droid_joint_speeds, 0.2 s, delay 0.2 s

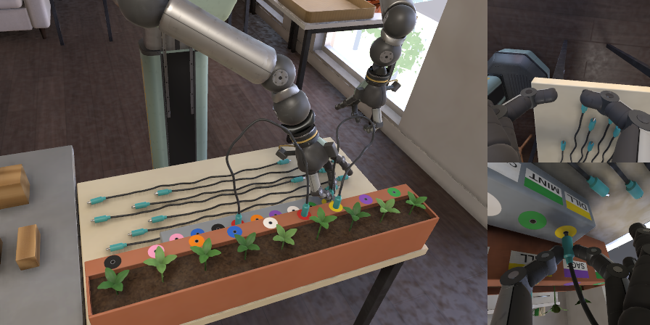R joints 91 -7 -119 65 -35 -2 39, 646 185 90, 35 39 -85, -65 76 8, 7, tips 0 -13 143, 23 77 145, 0 11 146, -23 78 145. L joints 75 75 -87 109 -81 -8 -57, 428 429 85, -1 0 -100, 100 0 -1, 25, tips 0 22 129, 23 -103 129, 0 -20 131, -23 -99 132. Torso joints 744. Base. Camera 1162 -278 711, -70 32 -64, 36 93 7

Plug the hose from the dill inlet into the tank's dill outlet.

[0.05, 0.02, 0.03, 0.06, -0.04, -0.01, 0.02, 1.00, 0.000, 0.000, 0.000, 0.000, 0.000, 0.000, 0.000, 0.000, 0.000, 0.000, 0.000, 0.000, 0.00, 0.00, 0.00, 0.00, 0.00, 0.00, 0.00, 0.80, 0.000, 0.000, 0.000, 0.000, 0.000, 0.000, 0.000, 0.000, 0.000, 0.000, 0.000, 0.000, 0.000, 0.000, 0.000, 0.00]
